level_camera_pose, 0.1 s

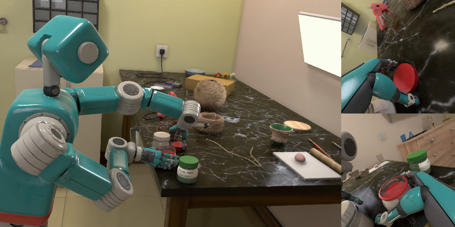R 32 442 1011, 65 21 73, 75 0 -66, 63, tips 10 -13 78, 14 75 79, 3 76 79, -8 76 77, -19 74 64. L 73 463 1152, 0 100 0, 38 0 -92, 63, tips 10 8 81, 14 -69 82, 2 -70 83, -8 -70 81, -19 -68 68. Camera 476, 3 29 96, 100 -9 0
R508610503565521573575500434063t500500500i500500500m500500500r500500500l500500500 L518616538500600500538500408063t500500500i500500500m500500500r500500500l500500500

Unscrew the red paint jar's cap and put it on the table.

R505610500557520580581500442063t500499500i501500500l500501500 L518612538t500501500m500499500
